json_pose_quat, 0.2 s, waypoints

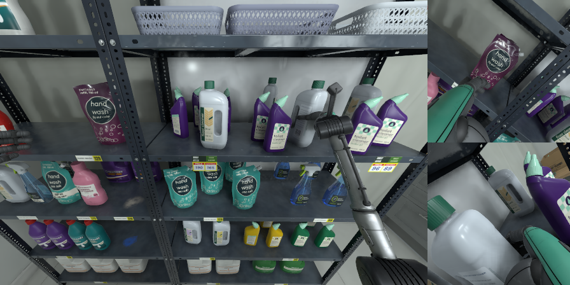R 661 -371 126, 95 21 -25, 21 -98 0, 60, tips 14 8 125, 21 83 126, 3 84 126, -13 84 122, -28 82 109. L 330 390 155, 55 -79 -26, -82 -57 -1, 96, tips 15 36 106, 21 -130 107, 4 -131 108, -13 -131 105, -30 -123 86. Base. Camera 93 1 299, 89 1 -46, 1 -100 0
{"right": {"position": [0.661, -0.371, 0.126], "rotation": [0.066, -0.785, -0.083, -0.611], "gripper": 0.060, "thumb": [0.014, 0.008, 0.125], "index": [0.021, 0.083, 0.126], "middle": [0.003, 0.084, 0.126], "ring": [-0.013, 0.084, 0.122], "little": [-0.028, 0.082, 0.109]}, "left": {"position": [0.330, 0.390, 0.155], "rotation": [0.280, 0.703, -0.368, 0.541], "gripper": 0.096, "thumb": [0.015, 0.036, 0.106], "index": [0.021, -0.130, 0.107], "middle": [0.004, -0.131, 0.108], "ring": [-0.013, -0.131, 0.105], "little": [-0.030, -0.123, 0.086]}, "base": [0.000, 0.000, 0.000]}

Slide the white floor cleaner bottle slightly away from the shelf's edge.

{"right": {"position": [0.653, -0.371, 0.126], "rotation": [0.061, -0.786, -0.079, -0.610], "gripper": 0.072, "thumb": [0.015, 0.000, 0.125], "index": [0.021, 0.092, 0.126], "middle": [0.003, 0.091, 0.126], "ring": [-0.013, 0.092, 0.122], "little": [-0.027, 0.090, 0.109]}, "left": {"rotation": [0.284, 0.701, -0.373, 0.537], "thumb": [0.014, 0.036, 0.106], "index": [0.021, -0.130, 0.108], "little": [-0.031, -0.124, 0.084]}, "base": [0.001, 0.000, 0.000]}
